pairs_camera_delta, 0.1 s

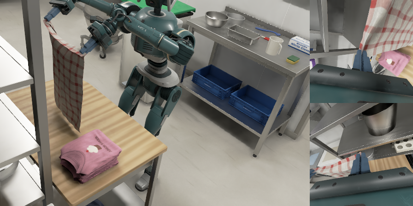R -476 -379 1403, -54 75 -38, -78 -27 57, 2. L -288 -208 1275, -67 72 -18, 29 47 83, 2. Base. Camera 1892, 14 -80 -58

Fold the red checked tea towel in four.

R: position x=+5 y=+11 z=+16 rotation rx=+1.8 ry=+1.3 rz=-1.3 grip=-2 | L: position x=+6 y=+10 z=+16 rotation rx=+1.4 ry=+1.0 rz=-1.0 grip=-2
